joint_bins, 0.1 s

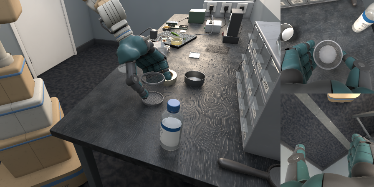R joints 57 16 62 19 -116 -81, 662 -241 217, 0 0 -100, 0 100 0, 156, tips 0 -96 181, 43 93 184, 14 93 184, -14 93 184, -43 93 184. L joints -4 48 104 -155 72 -42, 476 560 68, 44 31 -84, 59 -81 1, 83, tips 0 57 181, 43 -52 184, 14 -52 184, -14 -52 184, -43 -52 184. Torso joints 534. Camera 952 325 402, -76 31 -58, 40 92 -3

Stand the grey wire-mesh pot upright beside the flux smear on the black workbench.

128 128 128 128 128 128 255 128 128 128 128 128 128 128 128 128 128 128 128 128 128 128 128 128 128 128 128 128 125 128 130 128 128 127 128 128 127 128 128 127 128 128 127 128 128
